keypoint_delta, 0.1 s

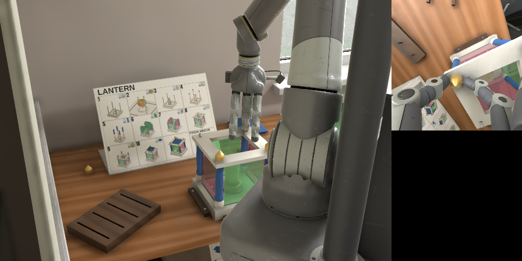R 145 591 1264, 0 100 0, -16 0 -99, 24, tips 0 -25 176, 30 121 161, 0 22 178, -30 125 157. Base. Camera 793, 0 44 90, 100 1 0

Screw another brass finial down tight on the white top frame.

R499499500504500481497500520t500504500i500504496m500495500r500500500 B500500500
